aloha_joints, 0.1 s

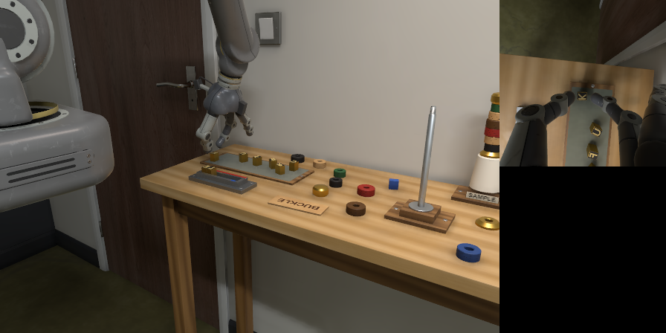R joints -3 46 16 97 6 40 -20, 610 254 59, -1 36 -93, 98 17 5, 27, tips 0 -26 176, 30 122 159, 0 25 178, -30 124 157. Torso joints 810. Camera -72 -559 348, 67 67 -32, 70 -71 -2
[-0.055, 0.804, 0.285, 1.698, 0.108, 0.694, -0.345, 0.18, 0.000, -0.026, 0.176, 0.030, 0.122, 0.159, 0.000, 0.025, 0.178, -0.030, 0.124, 0.157, 0.810]

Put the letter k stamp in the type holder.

[-0.055, 0.815, 0.286, 1.691, 0.104, 0.693, -0.352, 0.18, 0.000, -0.026, 0.176, 0.030, 0.125, 0.156, 0.000, 0.024, 0.178, -0.030, 0.124, 0.157, 0.810]
